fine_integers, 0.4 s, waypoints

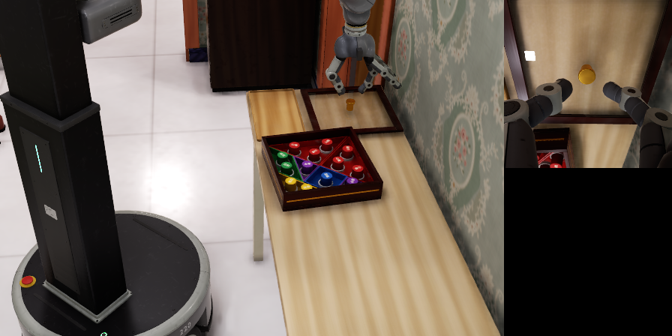R 629 -421 770, 2 -2 -100, 70 -72 3, 38, tips 0 -32 176, 30 125 157, 0 29 178, -30 125 157. Base. Camera -956 -1279 1814, 63 49 -60, 61 -79 0
62907,-42149,76954,28815,11727,164,3754,0,-3161,17559,3034,12454,15704,0,2923,17826,-3035,12493,15667,0,0,0

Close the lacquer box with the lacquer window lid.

62779,-42254,71939,28818,11724,168,3694,0,-3149,17566,3034,12420,15752,0,2912,17832,-3034,12502,15658,-4,0,-6
